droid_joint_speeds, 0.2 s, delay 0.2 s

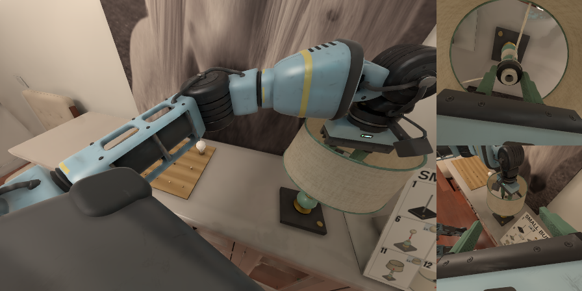R joints 99 59 -18 107 -63 95 -26, 406 -277 467, 36 75 -56, 93 -22 31, 110. L joints 119 1 -81 70 -85 102 -91, 508 -40 234, 1 0 -100, -34 94 0, 45. Torso joints 459. Base. Head 35 41. Camera 150 49 504, 62 44 -65, 58 -82 0

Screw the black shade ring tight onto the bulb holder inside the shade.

[0.00, 0.00, 0.00, 0.00, 0.00, 0.00, 0.00, 0.00, -0.03, -0.01, 0.04, -0.01, -0.04, 0.03, -2.07, 0.68, 0.000, 0.000, 0.000, 0.00, 0.00, 0.00]
